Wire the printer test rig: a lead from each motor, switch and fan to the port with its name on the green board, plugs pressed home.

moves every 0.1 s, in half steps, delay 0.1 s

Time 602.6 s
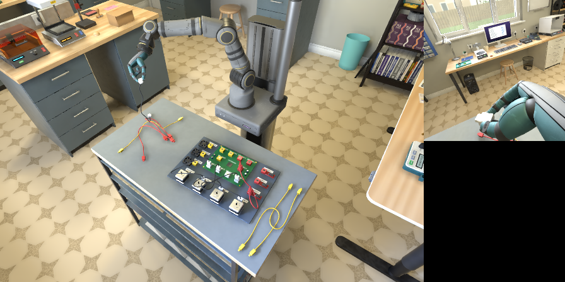C547 R420647474528560425404518479006t513525604i513550605m506538552e510623519

hold
R500492500
R500482497
R500466497
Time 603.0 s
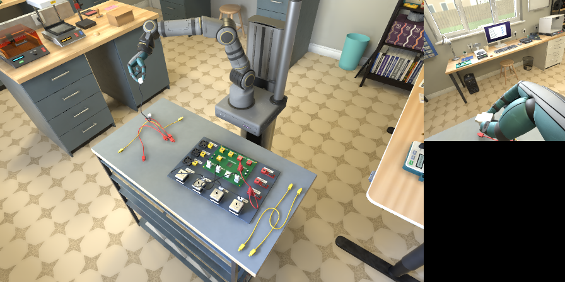C547 R420646474528560425404518479006t513525604i513550605m506538552e510623519

R502454496e495504491
R502444496
R502442493
R504442489
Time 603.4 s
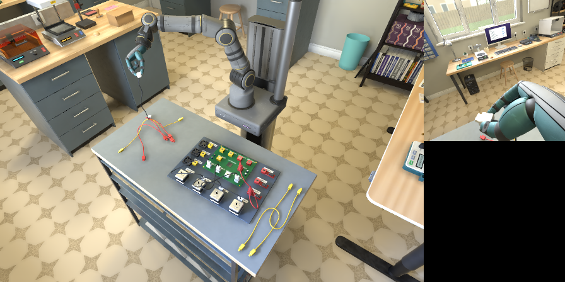C547 R420638473528560425404518479006t513525604i513550605m506538552e509623518

R507446487
R512448480
R517452473
R519456466
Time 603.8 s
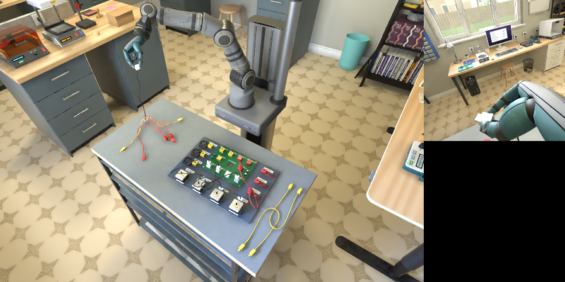C547 R422627470528560425404518479006t513525604i513550605m506538552e508624516

R521460465
R517468471
R512476480
R507486489
